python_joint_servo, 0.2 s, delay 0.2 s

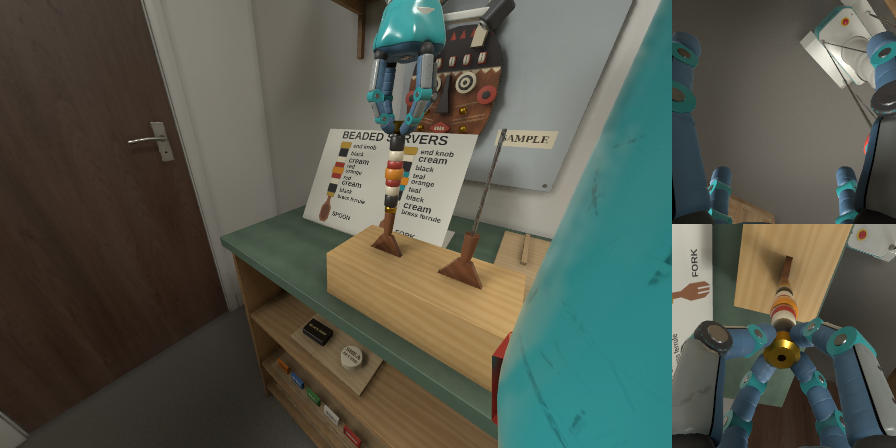R joints 78 106 -63 134 -69 88 167, 294 -380 1093, -1 -1 -100, 49 87 -1, 17, tips 0 -17 122, 15 0 123, 0 14 122, -16 0 123. L joints 112 49 -67 78 -66 111 -30, 454 161 1274, 0 0 -100, 0 -100 0, 126, tips 0 73 123, 73 0 123, 0 -73 123, -73 0 123. Torso joints 478. Base. Head -49 26. Camera 137 -69 1103, 59 -68 -44, -75 -66 0
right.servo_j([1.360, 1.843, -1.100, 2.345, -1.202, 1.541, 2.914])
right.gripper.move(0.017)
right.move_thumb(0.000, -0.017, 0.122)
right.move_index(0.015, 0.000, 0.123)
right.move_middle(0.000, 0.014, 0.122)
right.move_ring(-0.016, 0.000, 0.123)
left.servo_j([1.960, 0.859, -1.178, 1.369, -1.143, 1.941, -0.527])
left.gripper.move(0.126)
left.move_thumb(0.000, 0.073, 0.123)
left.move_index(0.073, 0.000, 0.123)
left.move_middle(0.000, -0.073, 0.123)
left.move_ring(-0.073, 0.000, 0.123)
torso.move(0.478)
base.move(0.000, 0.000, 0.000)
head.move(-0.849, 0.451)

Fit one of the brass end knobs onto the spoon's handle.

right.servo_j([1.355, 1.844, -1.104, 2.345, -1.206, 1.536, 2.920])
right.gripper.move(0.018)
right.move_thumb(0.000, -0.019, 0.122)
right.move_index(0.016, 0.000, 0.124)
right.move_middle(0.000, 0.015, 0.122)
right.move_ring(-0.017, 0.000, 0.123)
left.servo_j([1.960, 0.858, -1.178, 1.367, -1.144, 1.941, -0.528])
